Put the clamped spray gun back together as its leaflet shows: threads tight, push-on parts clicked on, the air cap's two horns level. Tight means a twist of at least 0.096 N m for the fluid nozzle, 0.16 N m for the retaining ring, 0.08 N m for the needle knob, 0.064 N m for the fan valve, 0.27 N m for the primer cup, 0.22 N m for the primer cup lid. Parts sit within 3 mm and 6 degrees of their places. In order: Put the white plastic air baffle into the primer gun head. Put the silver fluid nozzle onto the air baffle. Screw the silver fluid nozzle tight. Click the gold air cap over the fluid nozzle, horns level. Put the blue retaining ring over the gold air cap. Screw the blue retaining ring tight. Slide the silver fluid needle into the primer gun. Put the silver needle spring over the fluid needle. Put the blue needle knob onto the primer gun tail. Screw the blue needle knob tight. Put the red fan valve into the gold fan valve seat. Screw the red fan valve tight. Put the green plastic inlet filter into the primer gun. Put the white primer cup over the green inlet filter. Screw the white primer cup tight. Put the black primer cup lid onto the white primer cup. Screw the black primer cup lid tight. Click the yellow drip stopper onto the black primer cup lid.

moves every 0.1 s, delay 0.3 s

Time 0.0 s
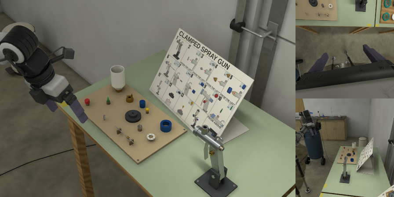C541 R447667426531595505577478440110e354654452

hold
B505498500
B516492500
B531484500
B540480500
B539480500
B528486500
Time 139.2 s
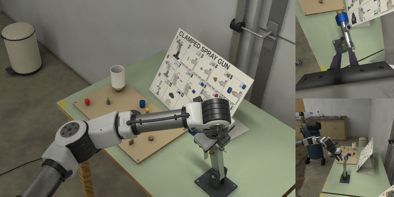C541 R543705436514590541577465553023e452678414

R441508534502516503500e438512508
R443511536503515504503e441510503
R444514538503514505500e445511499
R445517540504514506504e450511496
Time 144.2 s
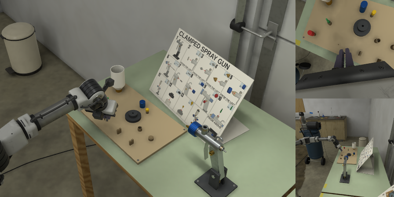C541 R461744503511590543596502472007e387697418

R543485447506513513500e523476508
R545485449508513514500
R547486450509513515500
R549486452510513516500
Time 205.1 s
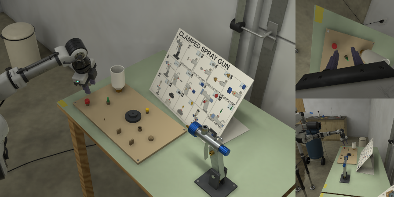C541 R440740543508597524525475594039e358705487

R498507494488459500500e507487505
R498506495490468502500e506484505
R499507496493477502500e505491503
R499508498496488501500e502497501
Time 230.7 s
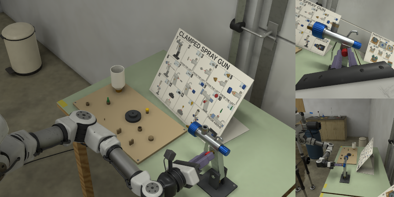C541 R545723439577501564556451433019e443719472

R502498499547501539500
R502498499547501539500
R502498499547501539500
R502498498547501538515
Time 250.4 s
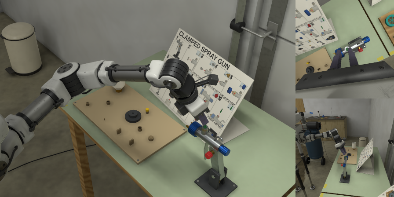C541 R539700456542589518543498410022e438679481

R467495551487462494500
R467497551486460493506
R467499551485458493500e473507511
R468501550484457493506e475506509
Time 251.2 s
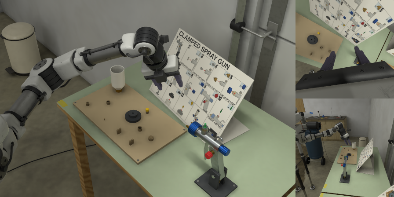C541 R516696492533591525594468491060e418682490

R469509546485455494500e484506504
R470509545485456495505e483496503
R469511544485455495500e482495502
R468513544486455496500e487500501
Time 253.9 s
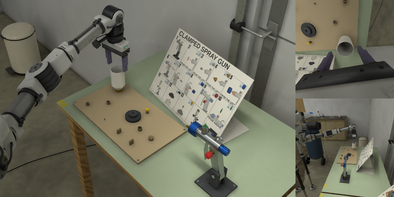C541 R467727562500600500424500565077e413686492

R500526500e496510502
R500525500
R500521500
R499517500
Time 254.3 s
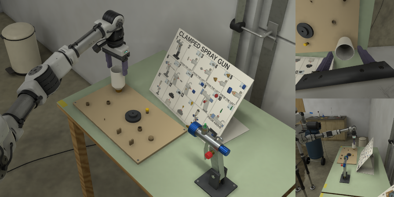C541 R467733562500600500424500565077e411690492

R500508500500500501500
R500503500
hold
R500500500500500500476
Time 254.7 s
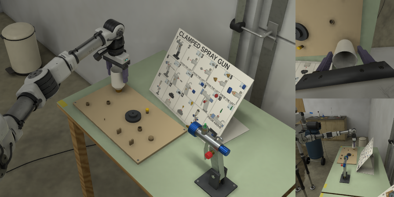C541 R467742562501600500424500565077e410694492

hold
hold
hold
hold
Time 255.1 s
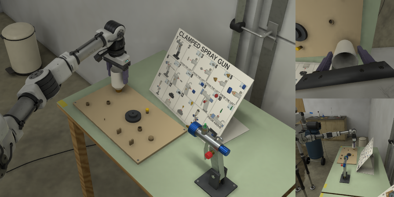C541 R467742562500600500424500565077e411694492

hold
hold
R500500500500500500494
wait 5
R500495500
R500488500
R500480500
R501475499500499499500
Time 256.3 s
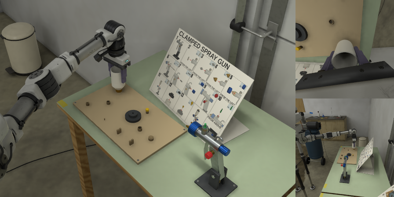C541 R467742562500600500424500565057e411694492

R506469495502497497500
R512465489504494495500
R520461480507489492500e474497505
R528458471508484489500
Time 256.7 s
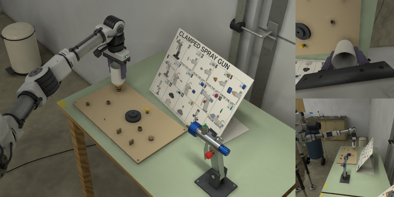C541 R467736562500600500424500565057e411691492

R534458463507480488500
R538459458505478487500
R539463455503477487500e500499500
R539466453501477488500e508497500
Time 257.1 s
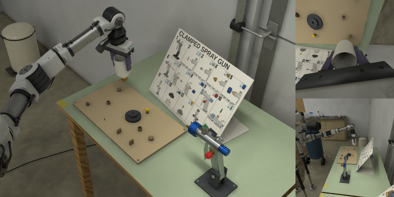C541 R474721554509599510416503554057e402689494

R538468451499477489500e515494499
R538469450497476491500e519482497
R538471449496476492500e520472496
R538473447495477493500e522468493
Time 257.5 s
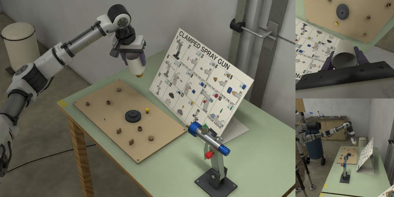C541 R489706537521596520405516526057e402689494

R537475445493477494500e527468490
R537478445492477496500e531467486
R537478445491478497500e534463483
R536481443490478499500e538468479
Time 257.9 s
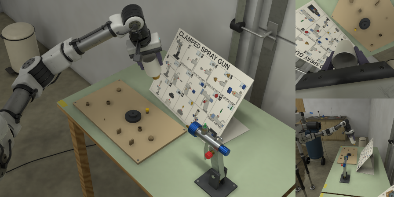C541 R504694517525594524404527493057e410680492

R535483442489479501500e544476475
R534485441489479503500e550483470
R534487441489481505500e552486465
R532489442489482506500e552488461
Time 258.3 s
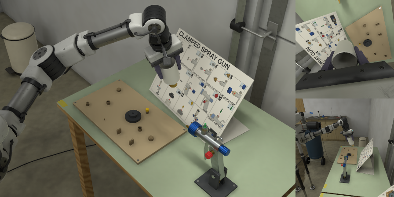C541 R518686494521596520412528461057e423666486

R528492448489485507500e547491460
R523497456491488508500e540494461
R517502467493492506500
R513507478496495504500
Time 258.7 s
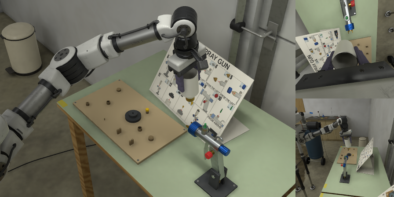C541 R532680471511599510425515435057e444660472

R508510489498498502500
R505510495
R502507498
R501504499
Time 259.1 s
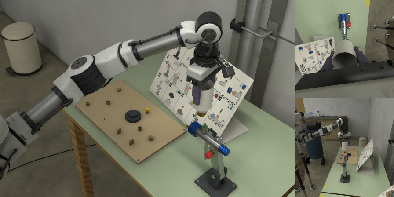C541 R539681457501600501434501425057e456659459

hold
hold
hold
hold
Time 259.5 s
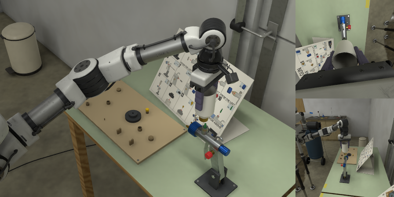C541 R540684455500600500434501425057e457661459

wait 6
R500501500
R502502499
R503503498
R504503497499500501500
R503504497
R503505498
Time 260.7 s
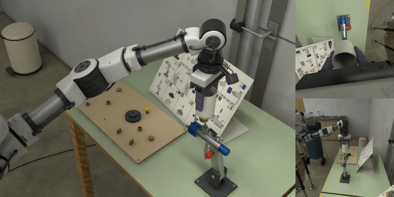C541 R541684455500600500434501425057e457661459

R502505499
R501505500
R500505500
R499506500e496499504
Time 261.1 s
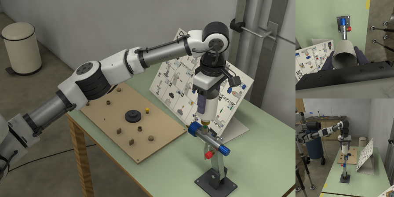C541 R542686454499600499434499425057e459662457

R500506499e495496503
R500505500e495497503
R500505500e497500503
R500506500
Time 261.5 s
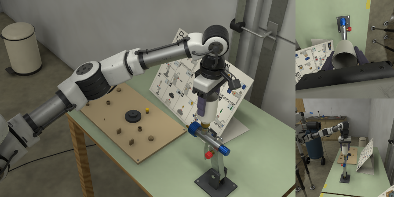C541 R542689454499600500434499425057e459663458

R500506500
R500505500
R500505500
R500504500
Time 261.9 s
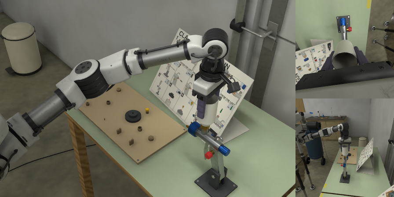C541 R542691454499600499434499425057e457662459

R500502500
hold
hold
R499501500500522500500
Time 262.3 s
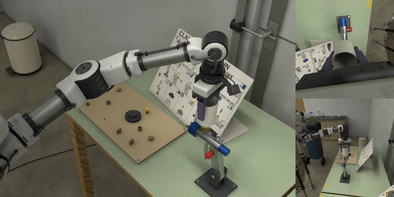C541 R542692454500600500434500425057e457663460

R499501500500545499500
R499501500500558499500e499501502
R500501500500559499500
R500501500500560499500
R500501500500560499500e497502502
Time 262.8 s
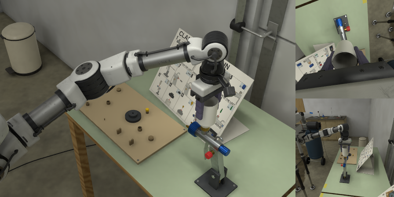C541 R542692454500600500416499446057e457664460

R500501500500560499500
R500501500500560498500
R500501500500560498500e497502504
R500501500500560498500
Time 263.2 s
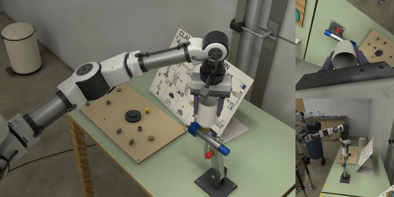C541 R542692454499600500403499524057e458664460

R500501500500560498500
R500501500500560498500e497502504
R500501500499560498500
R500501500499560498500
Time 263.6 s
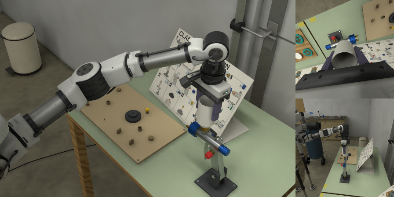C541 R542693454499600500451499587057e458664459

R500501500499560498500e497502504
R499501500499560499500
R499501500500559499500e495493503
R500501500500559499500
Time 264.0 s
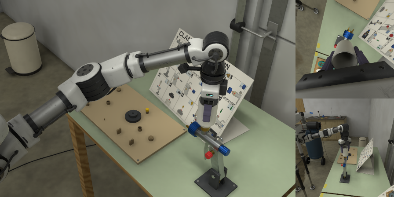C541 R542693454499600500530500595057e458665460

R500501500499560499500e497497502
R500501500499560499500
R500501500499560499500
R500501500499560499500e499502502
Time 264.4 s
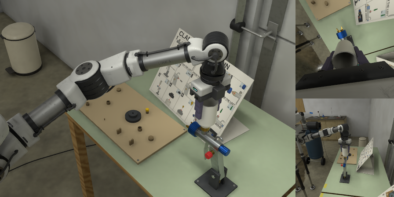C541 R542693454499600500590501544057e457663460

R500501500499560499500
R500501500499559499514
R500501500499559499500e499502502
R500501500499556499500
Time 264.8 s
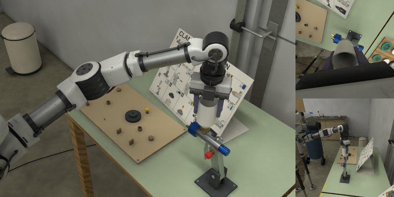C541 R542693454499600500593501464057e458664460

R500500500499537499500
R500500500500512499500
R500500500500479500500
R500499500500455500500e499497500
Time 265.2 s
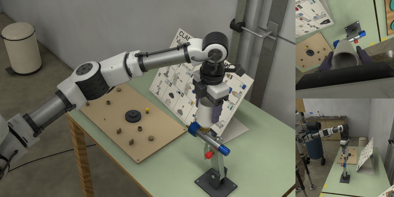C541 R542693454499600500539500408071e458664460

R500499500499442500500
R500499500499440500500
R500500500499440501500e499498499
R500500500500440501500
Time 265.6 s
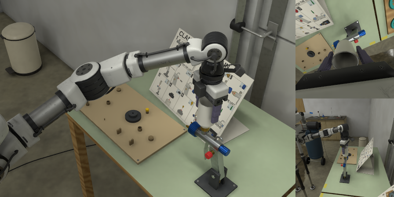C541 R542693454500600500553500415071e457665460

R500499500500439501500
R500500500500440500500e498498501
R500500500499440500500
R500500500500440500500
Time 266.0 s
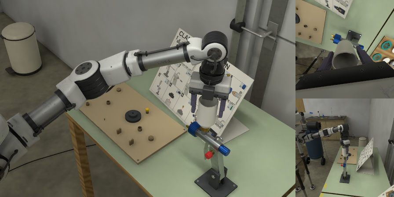C541 R542693454500600500598500481071e457664460

R500500500499439501500e500498499
R500500500499440501500
R500499500499440500500
R500500500500440500500e499498500
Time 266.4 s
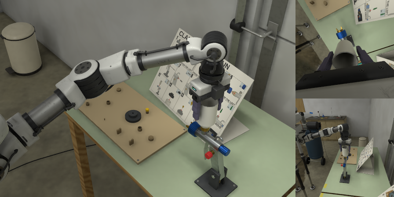C541 R542693454500600500580500560071e457664461

R500501500500439501500
R500500500499439501500e499496499
R500500500499440500500
R500500500500440500500
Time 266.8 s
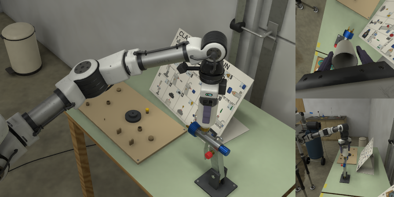C541 R542693454500600500510500600071e457663461

R500500500499440501500e499497499
R500500500499440501500
R500499500499440500500
R500500500500440500500e499497500
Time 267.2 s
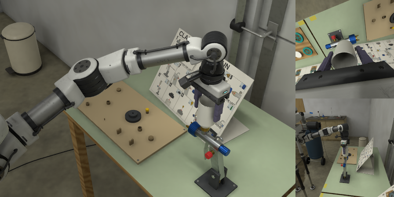C541 R542693454500600500433500574071e456662461

R500500500500439500500
R500500500499439501482
R500500500499440500500e498496500
R500500500499444500500
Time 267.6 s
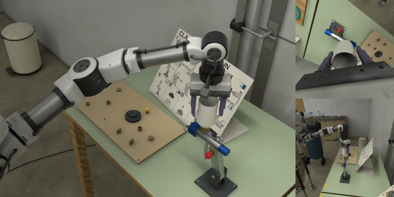C541 R542693454500600500400500501071e456661460

R500499500500463500500
R500500500500484500500
hold
hold
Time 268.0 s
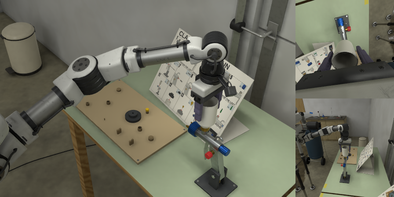C541 R542693454500600500431500428065e455659460

R500500500500500500493
hold
R500500500500500500504
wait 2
R500500500500523500500
R500500500500546500500e501500499
R500500500501560500500
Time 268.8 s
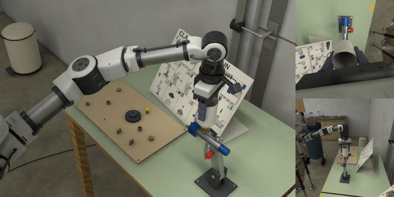C541 R542693454500600500442500418058e455659460

R500500500501560499500
R500500500501561499500
R500500500501561499500e500502501
R500500500501561499500
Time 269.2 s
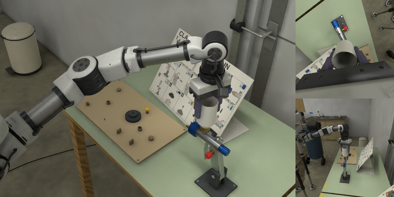C541 R542693454500600499406499466058e456660460

R500500500501560498500
R500500500501560498500e498502503
R500500500500560498500
R500500500500561498500
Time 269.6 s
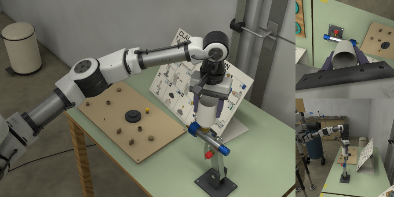C541 R542693454499600499411499547058e457661459

R500500500500561498500e497502504
R499500500500561498500
R499500500499560498500
R499500500499560498500e497502505
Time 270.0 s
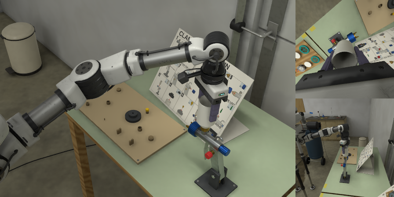C541 R542693454498600500475499597058e458662459

R499500500499560498500
R499500500499561498500
R499500500499561498500e497503505
R499500500499560499500
